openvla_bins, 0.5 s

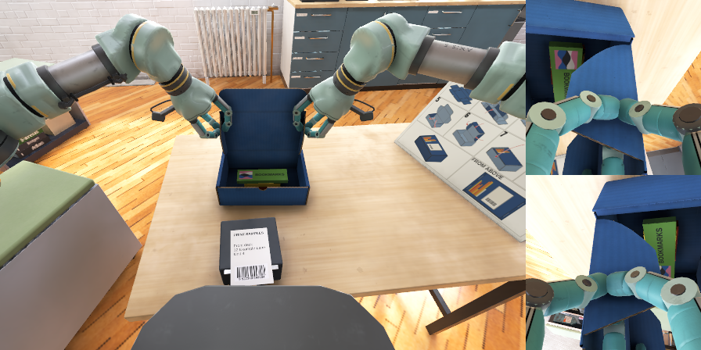R 104 -115 588, -39 43 82, -65 50 -57, 3, tips 0 -11 143, 7 -3 140, -8 6 143. L -106 -114 587, 39 43 82, -65 -50 57, 3, tips 0 11 142, 8 2 141, -8 -5 143. Base. Head 0 44. Camera 1282, 0 -71 -70

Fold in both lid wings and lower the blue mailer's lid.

128 156 123 178 125 129 0 128 129 128 127 128 128 128 126 127 129 155 123 178 132 128 0 128 127 127 128 128 128 128 129 127 128 128 128 128 128
